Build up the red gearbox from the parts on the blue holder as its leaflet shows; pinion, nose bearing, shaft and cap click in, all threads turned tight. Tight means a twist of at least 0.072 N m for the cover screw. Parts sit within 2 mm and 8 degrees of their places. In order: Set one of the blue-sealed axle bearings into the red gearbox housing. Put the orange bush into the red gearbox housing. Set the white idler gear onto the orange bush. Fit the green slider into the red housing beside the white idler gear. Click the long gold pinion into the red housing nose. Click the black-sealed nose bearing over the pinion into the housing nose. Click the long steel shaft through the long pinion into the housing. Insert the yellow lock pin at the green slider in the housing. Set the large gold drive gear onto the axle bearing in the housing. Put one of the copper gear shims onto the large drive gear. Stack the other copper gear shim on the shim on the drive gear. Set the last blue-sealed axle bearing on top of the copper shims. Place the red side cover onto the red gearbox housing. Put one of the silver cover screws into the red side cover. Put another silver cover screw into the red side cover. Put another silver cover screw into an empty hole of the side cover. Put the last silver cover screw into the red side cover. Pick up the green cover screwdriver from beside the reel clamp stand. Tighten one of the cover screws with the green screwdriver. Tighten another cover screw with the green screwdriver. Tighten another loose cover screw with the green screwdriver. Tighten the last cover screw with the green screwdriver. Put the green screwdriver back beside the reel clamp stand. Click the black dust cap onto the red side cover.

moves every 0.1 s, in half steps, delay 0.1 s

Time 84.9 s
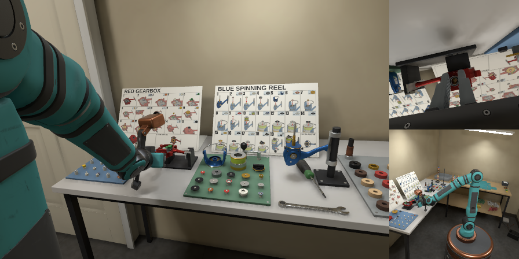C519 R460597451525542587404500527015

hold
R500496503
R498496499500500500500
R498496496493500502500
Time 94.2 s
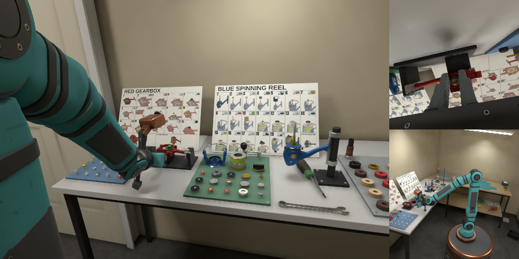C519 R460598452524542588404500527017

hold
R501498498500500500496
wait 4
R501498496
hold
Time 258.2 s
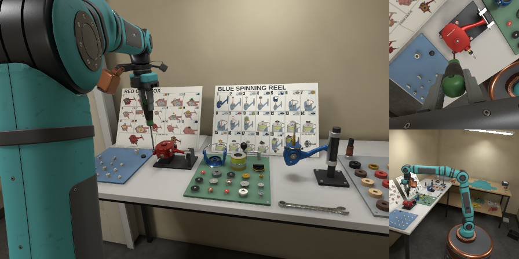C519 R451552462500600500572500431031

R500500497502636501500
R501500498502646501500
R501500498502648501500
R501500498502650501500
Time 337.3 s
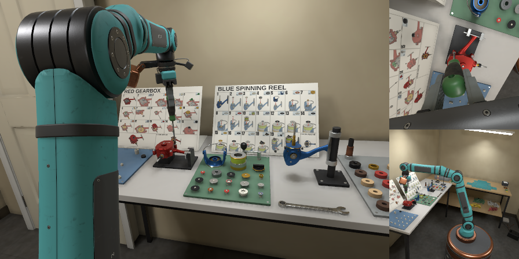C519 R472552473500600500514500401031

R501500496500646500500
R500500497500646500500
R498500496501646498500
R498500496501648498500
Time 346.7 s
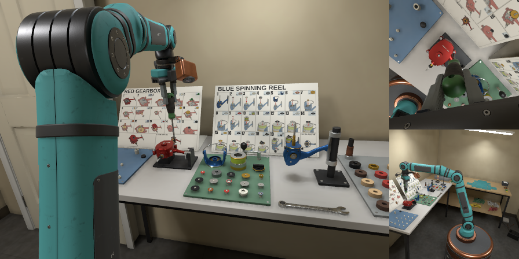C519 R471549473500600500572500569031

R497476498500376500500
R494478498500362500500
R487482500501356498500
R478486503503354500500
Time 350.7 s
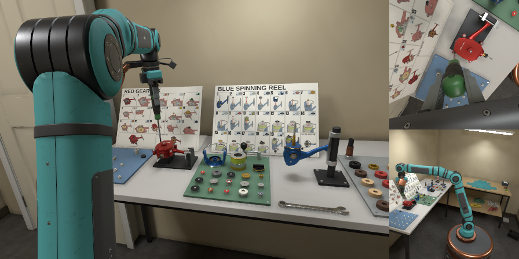C519 R456551478500600500539500408031

R502502494500638500500
R501502496500646500500
R501502496500650500500
R501500496500650500500
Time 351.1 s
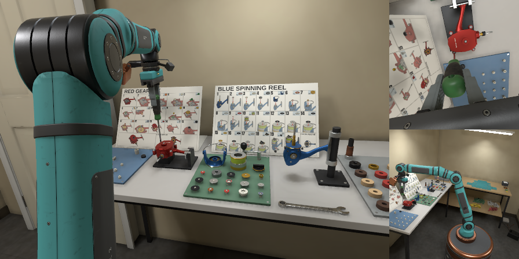C519 R457551478500600500467500406031

R499500494500652500500
R499500494500652500500
R498500496500652500500
R498500496500652500500
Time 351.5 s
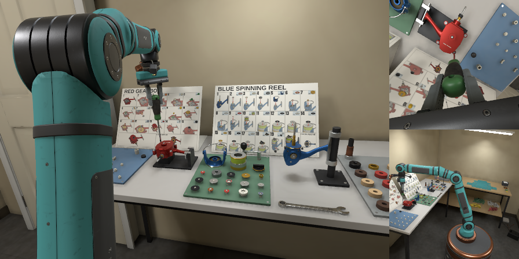C519 R456551477500600500408500461031

R500500497500652500500
R500500497500652500500
R498500499500652500500
R498500499500652500500
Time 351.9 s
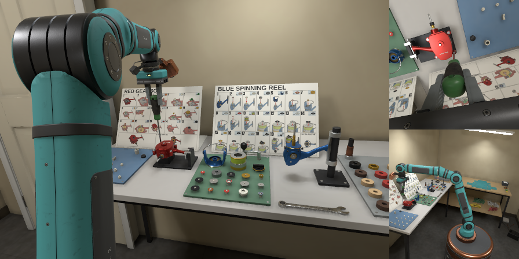C519 R456551477500600500409500542031

R498500499500650500500
R500500500500650500500
R500500500499652502500
R500500500499652502500
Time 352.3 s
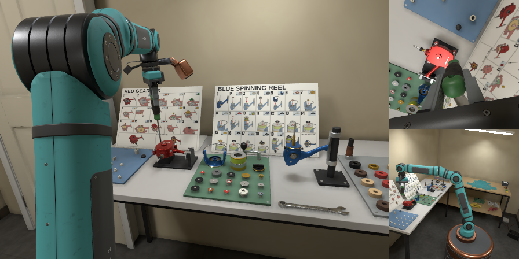C519 R456551477500600501469500595031

R500500500499652502500
R500500500500650500500
R500500500499644502500
R501500498499606502500
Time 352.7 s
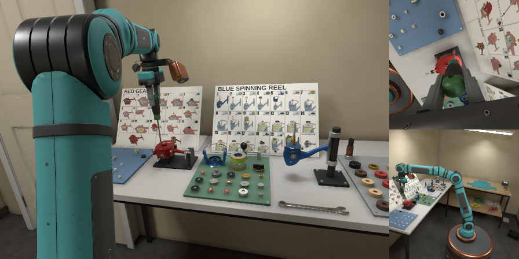C519 R456551478500600500550499587031

hold
R501500498
hold
hold
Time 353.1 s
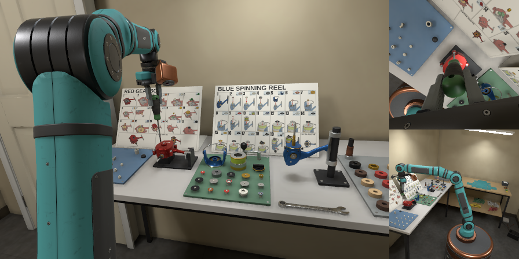C519 R456551478500600500577500564031

hold
R501496498
R501492498500494500500
R501490498500456500500
R500492497500412500500
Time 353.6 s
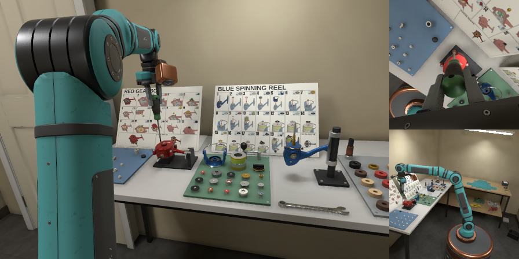C519 R456551478500600500576500565031

R501494496502378501500
R501496496502364501500
R501496496502358501500
R501496496501356498500
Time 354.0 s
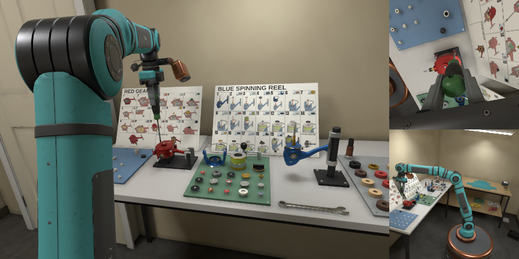C519 R456551478500600500522500598031

R501496496501356498500
R501496496501354498500
R502496494502354501500
R502496494502354501500
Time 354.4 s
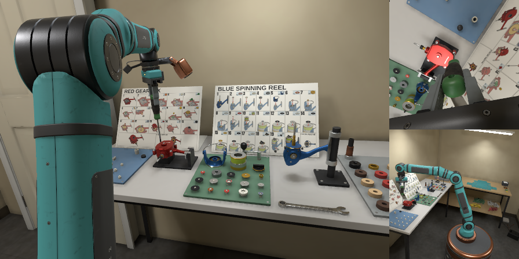C519 R456550478501600500445501584031

R504496495502354501500
R502496497500354500500
R502498497500356500500
R504498498500356500500
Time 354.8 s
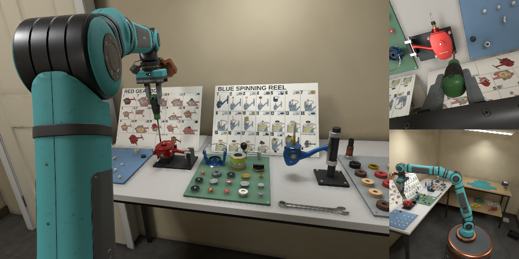C519 R456550477500600500402500518031

R504498498500354500500
R504496498500354500500
R504496498499354502500
R504496498499354502500
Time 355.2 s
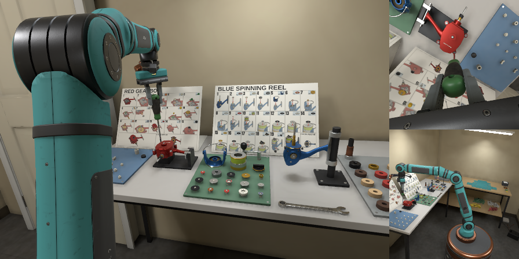C519 R456551477501600500419501442031

R503496500499354502500
R503496500500354500500
R501496498500356500500
R501498498500356500500
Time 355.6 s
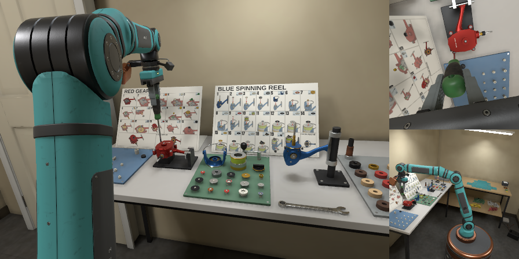C519 R457550478500600500485500401031

R500498500500356500500
R500498500500358500500
R500500500498390499500
R501502498
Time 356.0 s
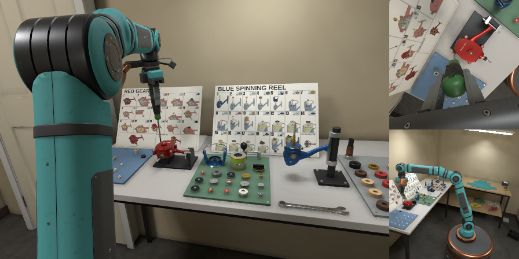C519 R456551478500600501560501420031

R501504498500506500500
R502502497500570500500
R502500497500614500500
R502500497500636500500
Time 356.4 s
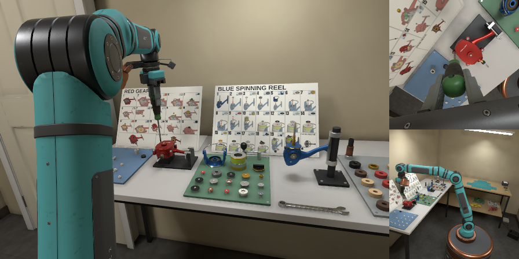C519 R456551478500600500557500418031

R502500494500644500500
R502500494502646501500
R502500494502646501500
R501500496500646500500
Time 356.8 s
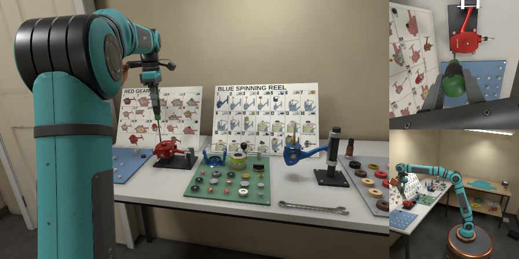C519 R457551478500600500483500402031

R498500496500646500500
R498500496500648500500
R498500496500648500500
R498500496500648500500
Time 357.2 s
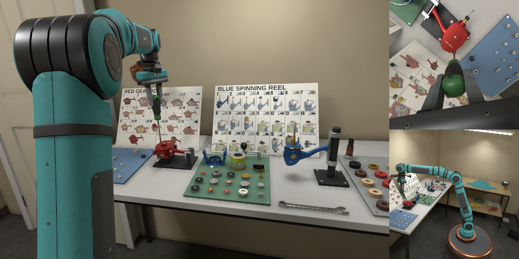C519 R456551478500600500417500444031

R498500496500646500500
R498500496500646500500
R498500499500646500500
R498500499500648500500
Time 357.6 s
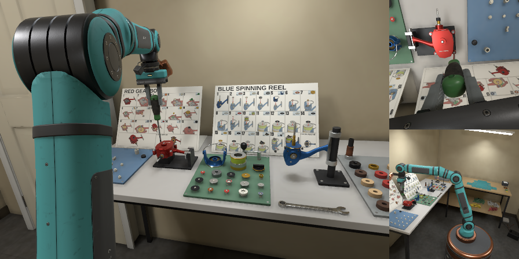C519 R456551477500600500402500521031

R498500499500648500500
R498500499500646500500
R500500500500646500500
R500500500500646500500
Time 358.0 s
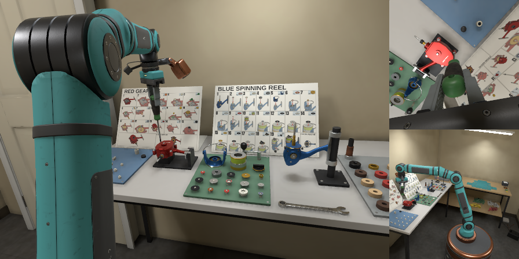C519 R456551478500600500448500585031

R500500500500646500500
R500500500500646500500
R503500500502646501500
R503500500502646501500
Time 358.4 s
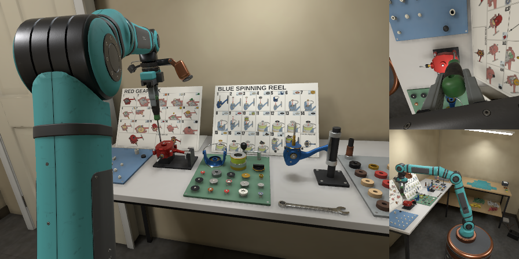C519 R456551478501600500525500597031

R503500500502620501500
R503500500500576500500
hold
R501500498
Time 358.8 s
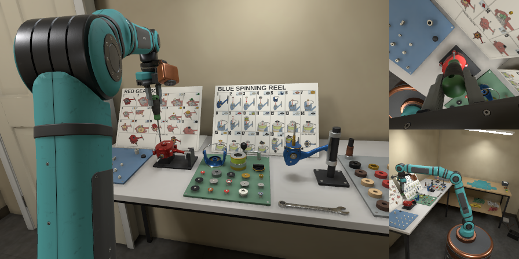C519 R456551478500600500575500566031

hold
hold
hold
R501496498
R501492498500492500500
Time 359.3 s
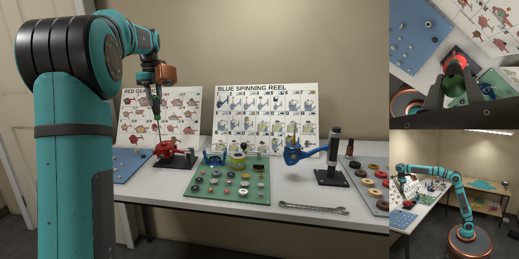C519 R456551478500600500577500563031

R501490498500456500500
R501492496502412501500
R501494496502380501500
R499496494502364501500
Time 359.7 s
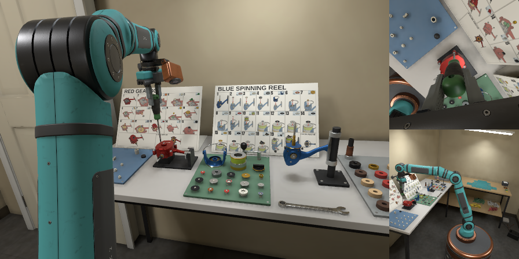C519 R456551478500600500557500582031

R501496496501358498500
R501496496501356498500
R501496496501354498500
R501496496500354500500
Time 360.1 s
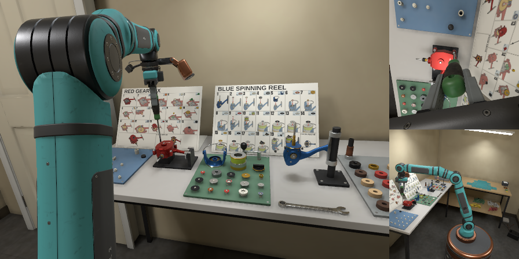C519 R456551478500600500483500599031

R501496496500354500500
R502496494502354501500
R504496495502354501500
R504496495502354501500
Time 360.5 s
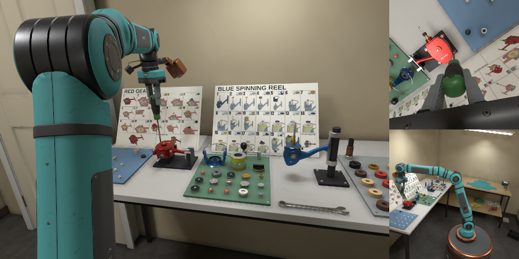C519 R456551478500600500417500556031

R504498498500356500500
R504498498500356500500
R504498498500356500500
R502496497500354500500
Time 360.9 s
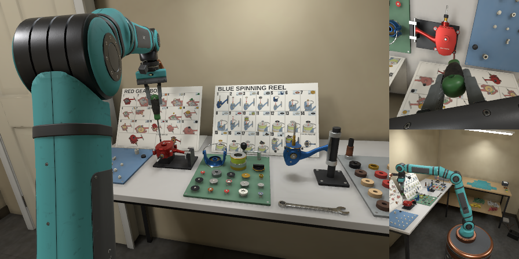C519 R456551477501600500402501479031

R502496497500354500500
R504496498499354502500
R503496500499354502500
R503496500499354502500
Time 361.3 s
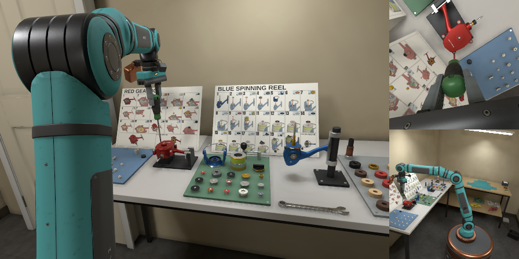C519 R456551477500600500447501415031

R503496500500354500500
R503496500500354500500
R501498498500354500500
R500498500498358499500
